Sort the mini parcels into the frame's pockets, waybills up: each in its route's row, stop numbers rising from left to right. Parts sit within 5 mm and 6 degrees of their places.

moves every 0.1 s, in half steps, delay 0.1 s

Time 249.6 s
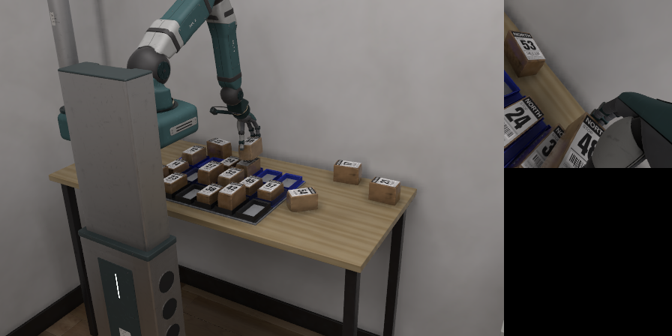C523 R495672706506600493548503588093t516492624i521600625m504600625e469533667

R566562459
R530566482499504497500
R507546495
R502518497501500498500
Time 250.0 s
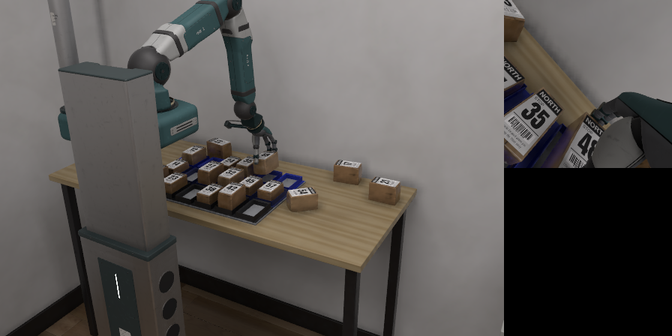C523 R503684701507599491553504585093t516492624i521600625m504600625e477544667

hold
hold
R500514500499502502500
R500526500
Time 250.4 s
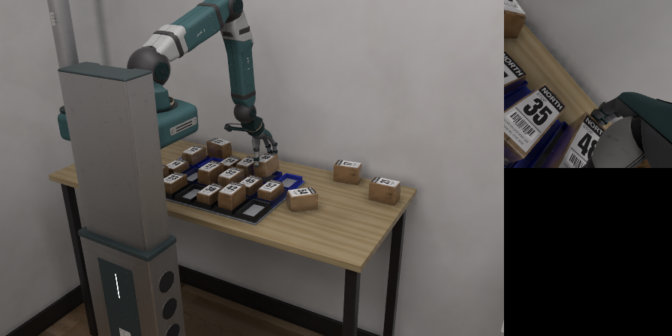C523 R503685701507599491553503584093t516492624i521600625m504600625e477545667

R501532498
R503528499
R504520497
R505510498500502500500t499512503i500492502m500495501
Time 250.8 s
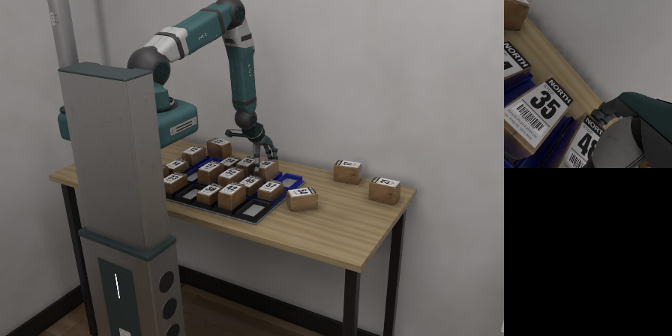C523 R504691701507599491554504584093t516492624i520600625m504600625e478550669

Rt500504501i500497501m500499500
R501502498t500499500i500501500m500501500
R501500498t501498500i500503500m500503500
Rt500496499i500504499m500505500
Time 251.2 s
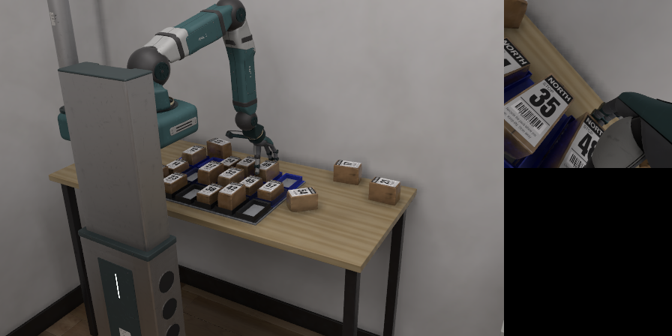C523 R504691701507599491555504584096t516489624i520603625m504602625e479551668

Rt500496499i501504499m500506500
Rt500498499
Ri501501500m500501500
Rt500501500
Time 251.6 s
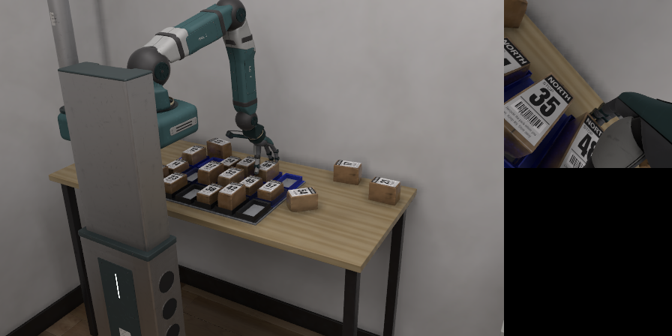C523 R504691700506599491555504584096t516486622i521607624m504607625e479551668

R502496501
R510476499i500499500
R526458498497500496500t500509502i500494502m500494500
R563458498495498493500t500516502i500489501m500488500
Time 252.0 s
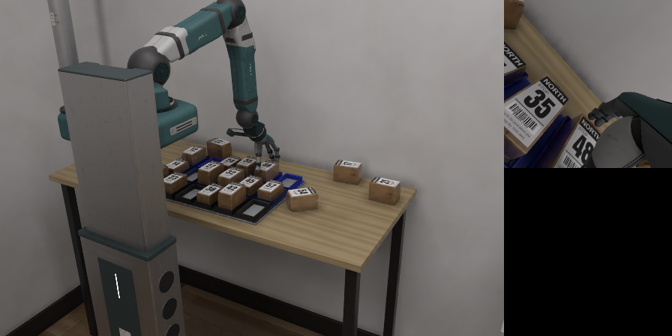C523 R507687700507599490555504584096t516489623i521605624m504605625e479547667

R599470498492496489500m500488500
R623484497491496488500i500488500m500488500
R629492494489494487500t500506500i500495500m500495500
R627496493490494485500t500498499i500499500m500501500
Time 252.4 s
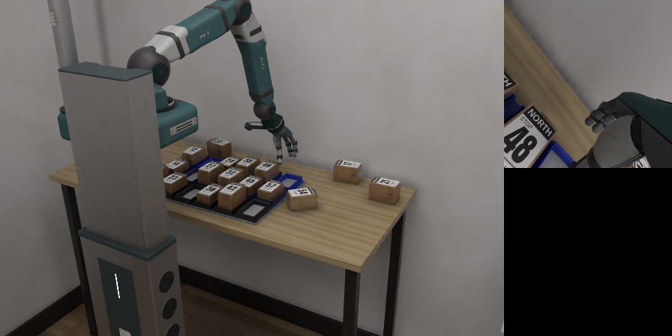C523 R529683700516598484552505585070t516505626i521591625m504590625e485547660

R627498493490492485500i500496500m500498500
R627500493490492485500t499500499i500498500
R629502494487490486500t500503500i500498500m500499500
R626506495487490486500t500510500i500495500m500498500
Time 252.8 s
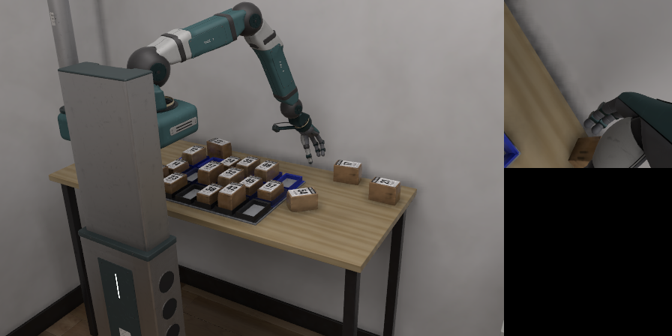C523 R556683699526594478548507588070t515504625i521589625m504589625e493556655

R619508495489490487500t500499500i500499500m500499500
R596514496491492488500t500504500i500496500m500497500
R568516497493494492500t500497499i500503500m500501500
R536512497m500501500
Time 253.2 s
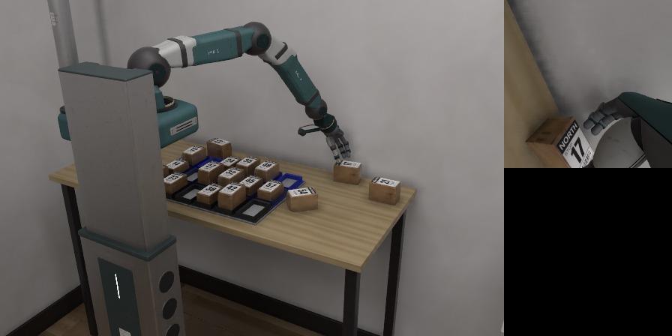C523 R577685698534590473543511590064t515507625i521586625m504588625e497570652

R512504500499498497500
hold
hold
R499504502508500486500t500495500i500505500m500505500
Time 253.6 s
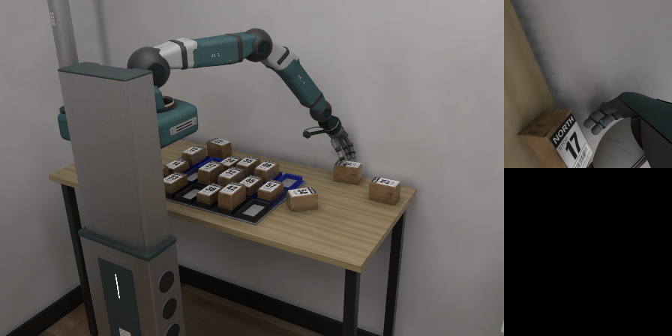C523 R578686697535590473542511590069t515505624i521589625m504589625e498572652

R497508501513500477500
R497508498510500483500
R498502499
R498500499501500498500
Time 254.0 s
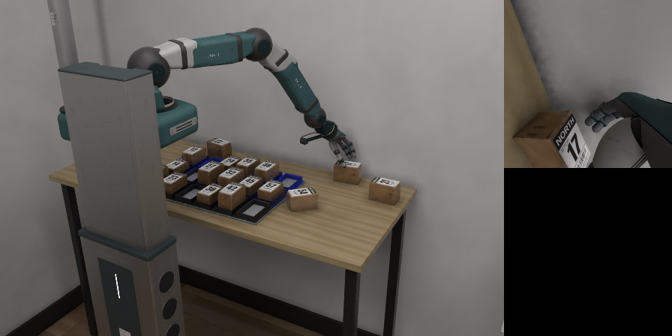C523 R578687698545587479543500591078t515500624i521593625m504594625e498571652

R500500500
hold
hold
R500504500
